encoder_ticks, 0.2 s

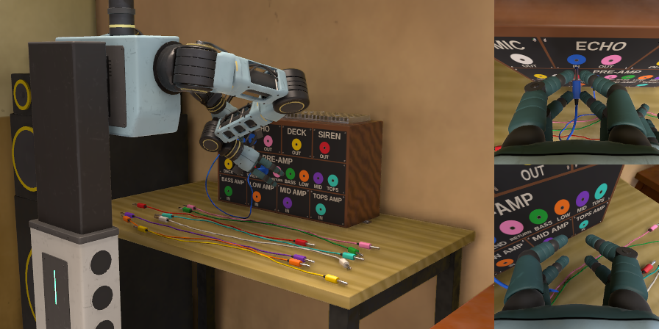R joints 80 17 -116 105 28 -101 -139, 499 -110 147, 71 -41 -57, -51 -86 0, 24, tips 18 -20 131, 19 20 131, -19 20 132, -19 -20 131. L joints 107 27 -119 114 45 -67 -166, 548 68 250, 72 0 -70, 0 -100 0, 6, tips 19 11 131, 19 -11 131, -19 -12 131, -19 12 131. Torso joints 782. Base. Camera -915 -1268 511, 73 66 -18, 67 -75 0
2955,2241,725,3240,2365,904,464,24,18,-20,131,19,20,131,-19,20,132,-19,-20,131,3266,2351,689,3342,2564,1285,160,6,19,11,131,19,-11,131,-19,-12,131,-19,12,131,782,0,0,2048

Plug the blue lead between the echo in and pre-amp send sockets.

2955,2241,725,3240,2365,904,464,25,18,-21,131,19,20,131,-19,20,132,-19,-20,131,3261,2348,688,3321,2565,1299,149,6,19,11,131,19,-11,131,-19,15,116,-19,-16,116,782,0,0,2048
